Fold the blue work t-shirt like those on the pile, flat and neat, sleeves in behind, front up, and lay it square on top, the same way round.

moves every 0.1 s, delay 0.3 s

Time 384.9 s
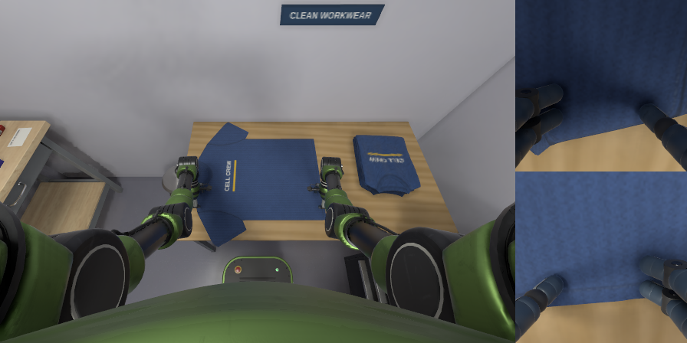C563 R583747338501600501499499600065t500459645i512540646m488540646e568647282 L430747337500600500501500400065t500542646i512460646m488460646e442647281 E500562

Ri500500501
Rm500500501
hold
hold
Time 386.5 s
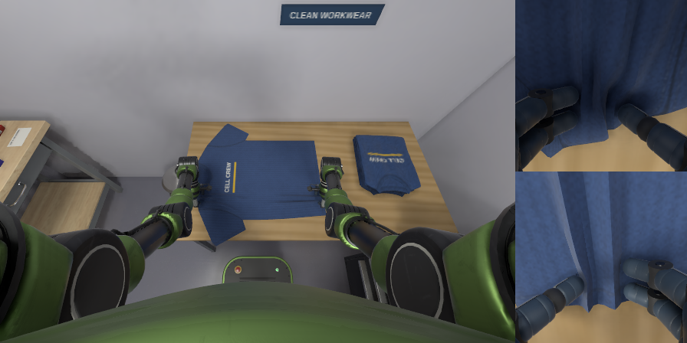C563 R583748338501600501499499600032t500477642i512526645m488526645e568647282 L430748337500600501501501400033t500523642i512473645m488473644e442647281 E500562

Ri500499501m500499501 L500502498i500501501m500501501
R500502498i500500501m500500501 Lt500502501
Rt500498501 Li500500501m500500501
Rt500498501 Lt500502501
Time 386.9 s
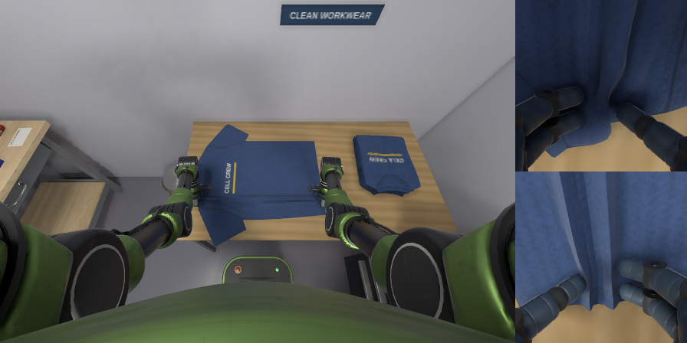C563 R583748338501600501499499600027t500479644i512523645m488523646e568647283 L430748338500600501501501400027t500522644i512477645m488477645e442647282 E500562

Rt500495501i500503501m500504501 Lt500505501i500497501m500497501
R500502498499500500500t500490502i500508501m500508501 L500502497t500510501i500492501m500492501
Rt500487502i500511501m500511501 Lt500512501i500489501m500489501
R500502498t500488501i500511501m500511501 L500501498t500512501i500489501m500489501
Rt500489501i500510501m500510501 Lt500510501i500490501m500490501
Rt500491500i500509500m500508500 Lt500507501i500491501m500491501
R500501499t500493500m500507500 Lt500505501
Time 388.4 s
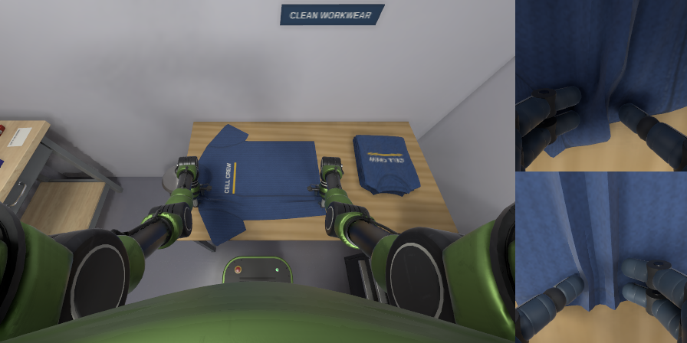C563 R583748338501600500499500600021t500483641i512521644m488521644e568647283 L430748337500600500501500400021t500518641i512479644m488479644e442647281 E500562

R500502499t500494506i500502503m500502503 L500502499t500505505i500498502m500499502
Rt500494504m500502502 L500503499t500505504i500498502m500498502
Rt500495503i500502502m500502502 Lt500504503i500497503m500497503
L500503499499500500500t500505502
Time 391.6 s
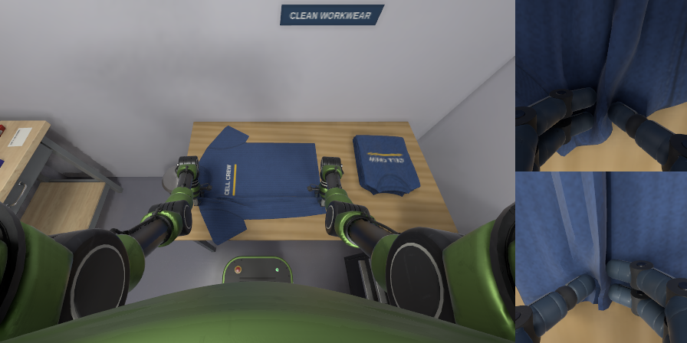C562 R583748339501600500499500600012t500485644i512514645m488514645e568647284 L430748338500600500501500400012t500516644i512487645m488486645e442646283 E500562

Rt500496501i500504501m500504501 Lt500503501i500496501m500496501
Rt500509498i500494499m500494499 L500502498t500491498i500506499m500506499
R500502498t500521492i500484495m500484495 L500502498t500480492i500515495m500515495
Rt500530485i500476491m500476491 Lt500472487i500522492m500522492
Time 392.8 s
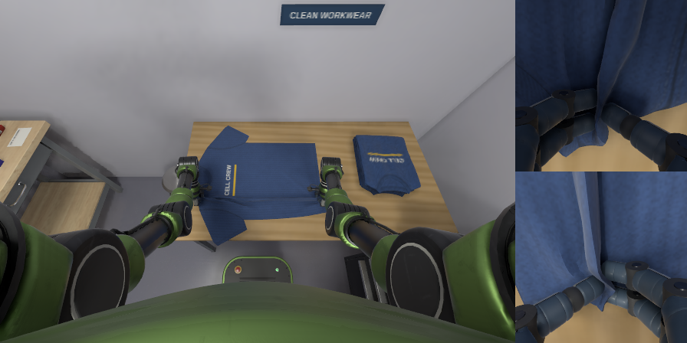C563 R583748338501600500499500600000t500494640i512509643m488509643e568647283 L430748337500600500501500400001t500508641i512490644m488490644e442647282 E500562

Rt500496502i500502501 Lt500501501
Rt500495502i500503502m500503502 L500502498t500498500i500501501m500501501
R500502499t500494503i500505502m500505502 Lt500496499i500503500m500503500
Rt500500501i500500501m500500501 Lt500490496i500508498m500508498
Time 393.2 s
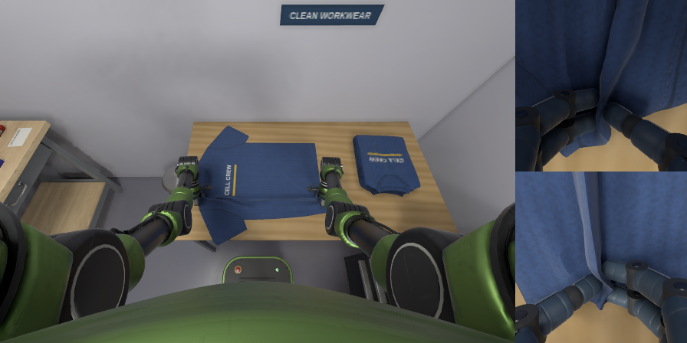C563 R583748338501600500499500600000t500492642i512509644m488509644e568647284 L430748338500600500501500400002t500510643i512491644m488490644e442646283 E500562

R500502498t500507498i500495499m500496499 L500502498t500486494i500510496m500511496
Rt500511495i500492497m500492497 Lt500488495m500509497
R500501498t500514493i500489496m500489496 L500501498t500485493i500512495m500512495
Rt500518490i500486494m500486494 Lt500480489i500516493m500517493
R499501498t500521487i500483492m500482492 Lt500477486i500519491m500519491
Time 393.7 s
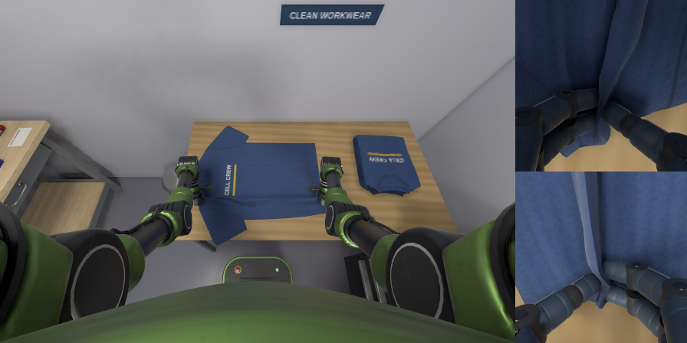C563 R583748338501600500499500600000t500492643i512509645m488509645e568647284 L430748338500600500501500400001t500509643i512491645m488491645e442646283 E500562

Rt500524485i500481490m500480490 L500502498t500475484i500521490m500521490
R500502499t500524484i500481490m500480490 Lt500474483i500521489m500521489
Ri500481490m500480490
Rt500524484
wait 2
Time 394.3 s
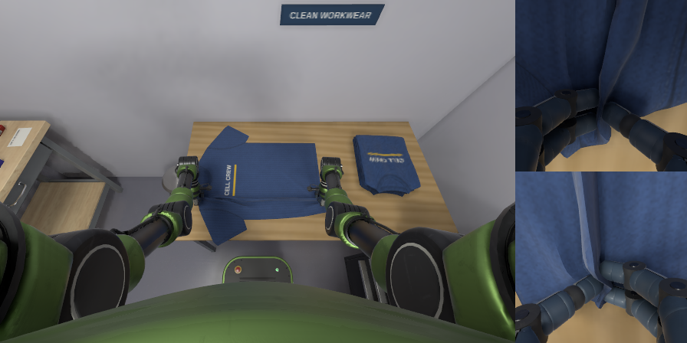C563 R583748338501600500499500600000t500493642i512507644m488508644e568647283 L429748337500600500501500400000t500509643i512491644m488492644e442647283 E500562

hold
L500501498
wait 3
R500497499501500500500 L500497498501499501500
R500492499502499501500 L500493497502499501500
R500488500503499501500 L500488497503499500500
R501484500504499501500 L500484497504500500500
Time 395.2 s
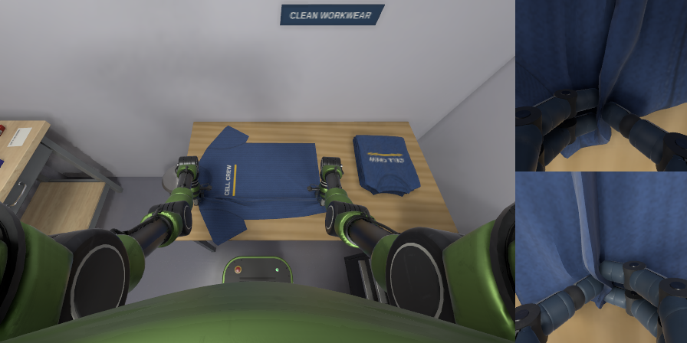C563 R583748338501600500499500600000t500493642i512507644m488507644e568647283 L430748337500600500501500400000t500509643i512491644m488492644e442647283 E500562

R501482500504500500500 L500483497505500500500
R500481499505500500500 L500482497505500500500
R500481500506500500500 L500482498506500500500
R500481500507500500500 L500481498507500500500
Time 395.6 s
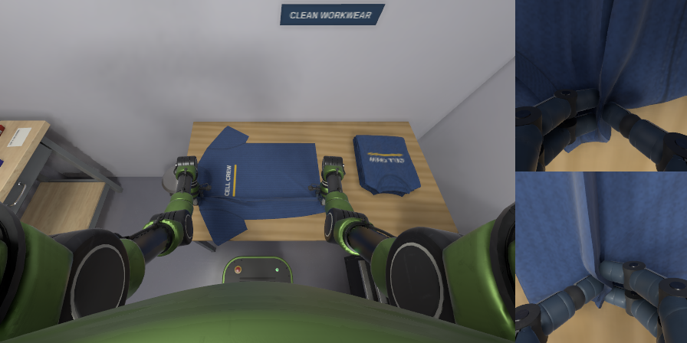C563 R583744338499600504498496600000t500494642i512507644m488507644e567649278 L430744336500600503502503400000t500509643i512491644m488492644e443649276 E500562

R500481500508500500500 L500481499508500500500
R500481499509500500500 L500480499509500500500
R500480499510500500500 L500480499511500500500
R500480499511500500500 L500480499512500500500
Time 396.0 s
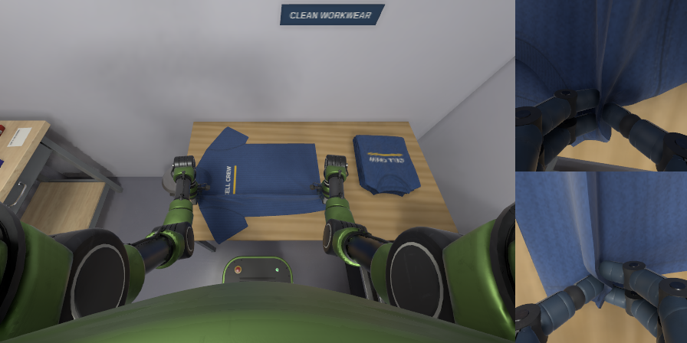C563 R583738339500599511498489599000t500494642i512507644m488507644e566652271 L430738336499599511502511401000t500509643i512491644m488492644e445652268 E500562

R500480499512500500500 L500480499512500500500
R500480499513500500500 L500480499512500500500
R500479499513500500500t500524485 L500480500512500500500
R500479499513500500500 L500479500513500500500
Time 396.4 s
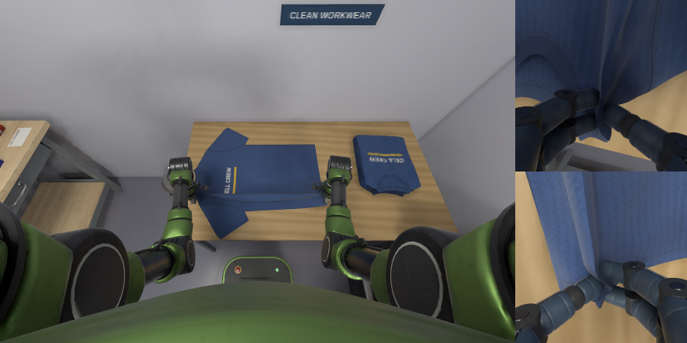C563 R583731339499597523498477597000t500494642i512507644m488508644e564654262 L430731337499597523502523403000t500508643i512491644m488492644e446655259 E500562

R500478500512500500500 L500478500512500500500
R500478500511500500500 L500477500512500500500
R500477501511500500500 L500477501511500501500t500475484
R500477501511500500500 L499477501511500501500
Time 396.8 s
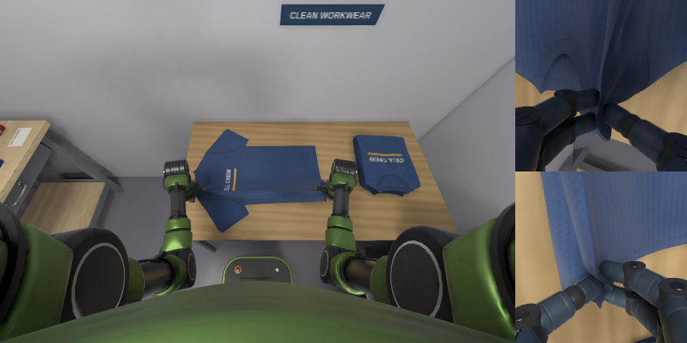C563 R583724340499593537498463593000t500494642i512507644m488508644e563656253 L430724337499593537502537407000t500508642i512491645m488492644e448656250 E500562

R500477502510500500500 L499478502510500500500
R500478501510500500500 L499478502510500500500
R501478502509500500500 L500478502509500500500
R501479502509500500500 L500478502509500500500
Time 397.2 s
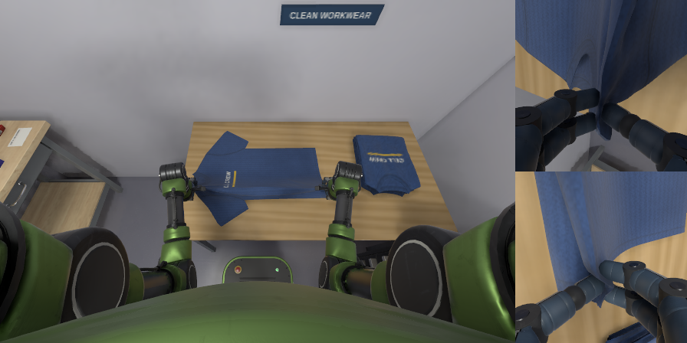C563 R583717341499588547498453588000t500494642i512507644m488508644e561656246 L430717338499588547502547412000t500508642i512491645m488492645e449656243 E500562

R500479502509500500500 L501479502508500500500
R500480502508500500500 L500481502508500500500
R500481502507500500500m500479489 L500482503507500500500
R500482503507500500500 L500483502507500500500
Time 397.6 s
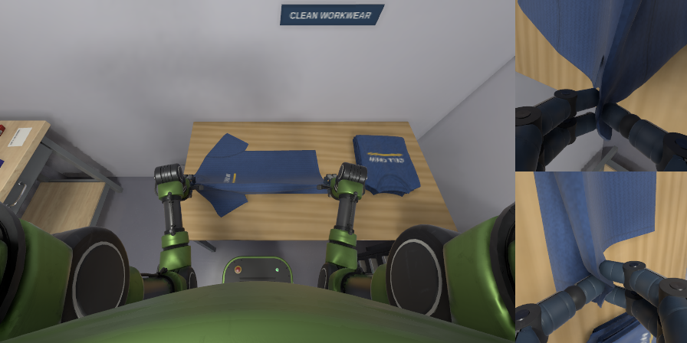C563 R583708342499582558498442582000t500494642i512507644m488508644e560656242 L430708340499582558502558418000t500508642i512491645m488492645e450656238 E500562

R500484503506500500500 L500483502506500500500
R500485502506500500500 L500484502506500500500
R500486501505500500500 L500486502505500500500
R500488501505500500500 L500488501505500500500
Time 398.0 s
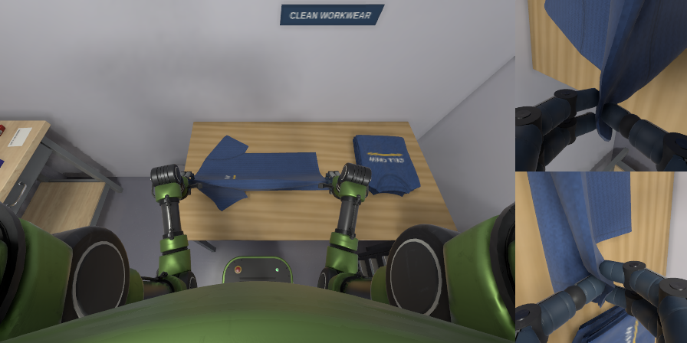C563 R583703343499577564498436577000t500494642i512507644m488508644e559656239 L430703341499577564501564423000t500508642i512491645m488491645e451656236 E500562

R500492500
R500496500
hold
hold
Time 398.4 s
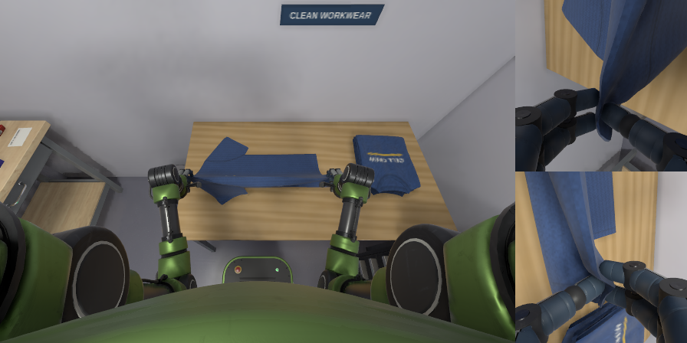C563 R583698344499573568498432573000t500494642i512507644m488508644e558656237 L430698342499573568501568427000t500508642i512491645m488491645e452656234 E500562

hold
L499499499
hold
R500498498
L500499499
hold
R501499498
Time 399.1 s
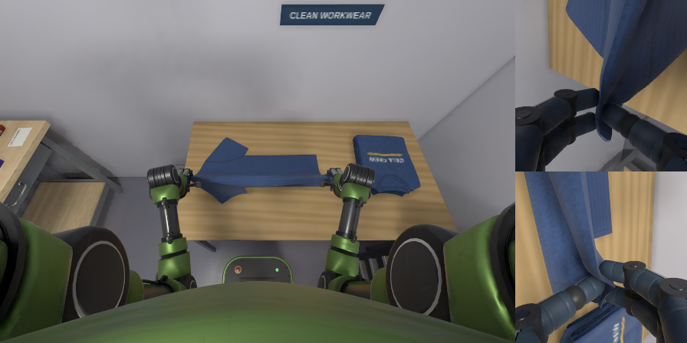C563 R583697345499572569498431572000t500494642i512507644m488508644e558656237 L430697342499572569501569428000t500508642i512491645m488491645e452656233 E500562

hold
hold
hold
hold
hold
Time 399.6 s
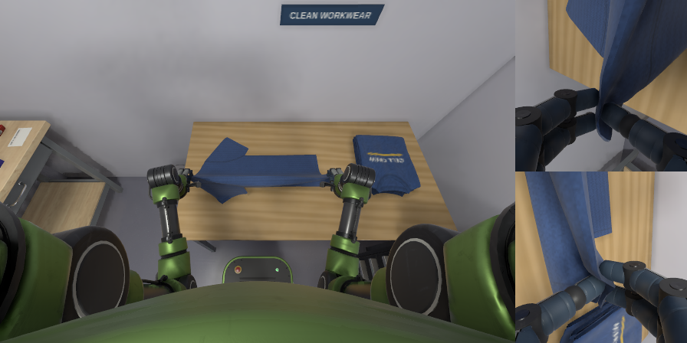C563 R583697344499572569498431572000t500494642i512507644m488508644e558656236 L430697342499572569501569428000t500508642i512491645m488491645e452656233 E500562

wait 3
R500496500501501501500 L500496500501500500500
R500493501503501501500 L500492501503501500500
R500489502504501500500 L500489501504501500500
R500488502505500500500 L499488501505501500500
R500486502505500500500 L499486502505500500500
R500485502506500500500 L499485503505500500500
R500484503506500500500 L500484503506500500500i500522489
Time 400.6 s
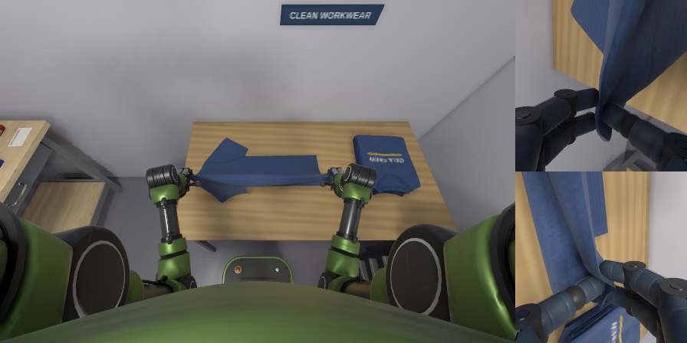C563 R583695345499570571500429570000t500494642i512507644m488508644e558656236 L430695343499570571501571430000t500508642i512491645m488491645e452656233 E500562

R500483503506500500500 L500483503506500500500
R500482503506500500500 L500482503507500500500
R500481503507500500500i500480490 L500481504507500500500
R500480504507500500500 L500480504507500500500
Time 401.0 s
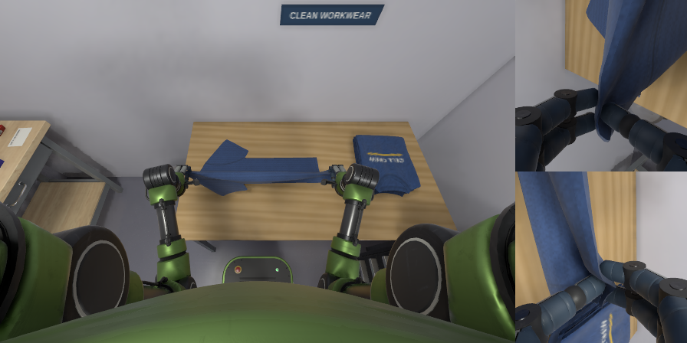C563 R583690346499566575500425566000t500494642i512507644m488508645e557656235 L429690344499566575501575434000t500508642i512491645m488491645e452656232 E500562

R501480505507500500500 L499479505507500500500
R501478505507500500500 L499478505507500500500
R501478506507500500500 L499478505507500500500
R500477506508500500500 L500477505507500500500
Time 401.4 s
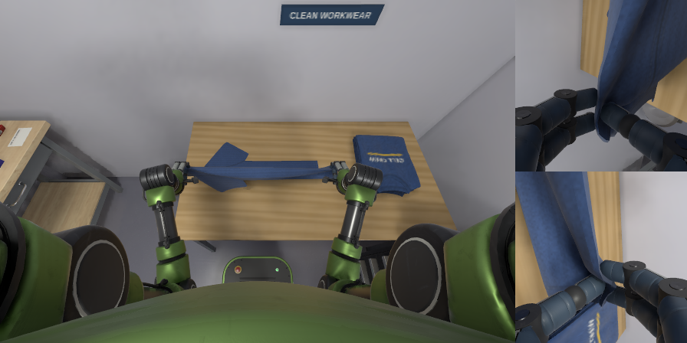C563 R583684348499560580500420560000t500494642i512507644m488508645e557656234 L429684346499560580501580440000t500508642i512491645m488492645e453656231 E500562

R500476506508500500500 L500476505508500500500
R500475505508500500500 L500475505508500500500
R501475505507500500500 L499475505508500500500
R500475506507500500500 L499474506507500500500
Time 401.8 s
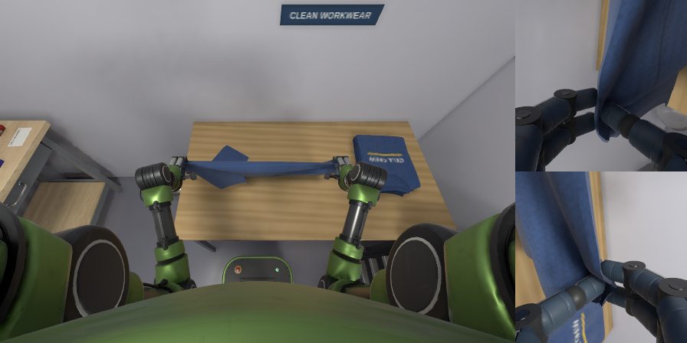C563 R583676350499553585500415553000t500494642i512507644m488508645e557656234 L429677348499554584501584447000t500508642i512491645m488492645e453656231 E500562

R500474507507500500500 L499474506507500500500
R500474507507500500500 L500474507507500500500
R500473506507500500500 L500474506507500500500
R500474506507500500500 L500473506507500500500
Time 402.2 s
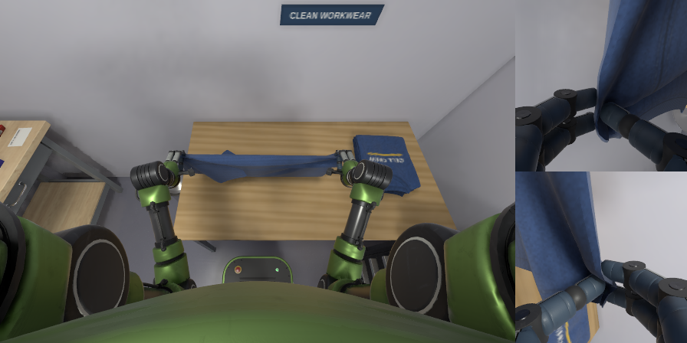C563 R583668353499546589500411546000t500495641i512507644m488508645e557656235 L429668350499546589501589454000t500508642i512491645m488492645e453656231 E500562

R500473506507500500500i500480489 L500473506507500500500
R500474507506500500500 L500473507506500500500
R501474507506500500500 L500474507506500500500
R500475507506500500500 L500475507506500500500
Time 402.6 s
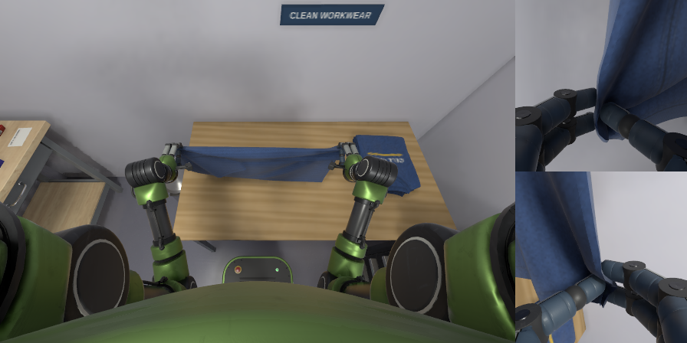C563 R583659355499539592500408539000t500495641i512507644m488508645e558656236 L429659353499539592501592461000t500508642i512491645m488492645e452656233 E500562

R500475506506500500500 L500475507506500500500
R500475506506500500500 L500475506505500500500
R500475506505500500500 L500475507505500500500
R501477506505500500500 L500476507505500500500t500477486
